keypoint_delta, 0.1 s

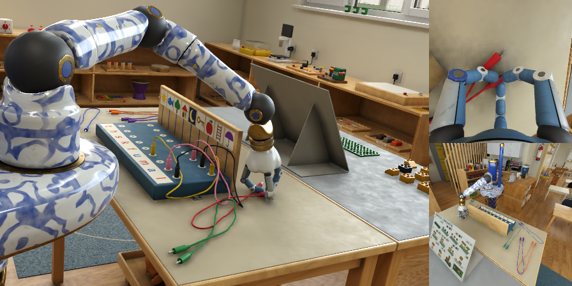R 196 500 1190, 23 95 21, 93 -15 -34, 11, tips 0 -12 130, 11 6 130, -14 8 132. Base. Camera 1244, 4 30 95, 99 -12 0

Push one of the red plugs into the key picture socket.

R503502497512499495491502503t500503499i496498498m508495495 B500500500
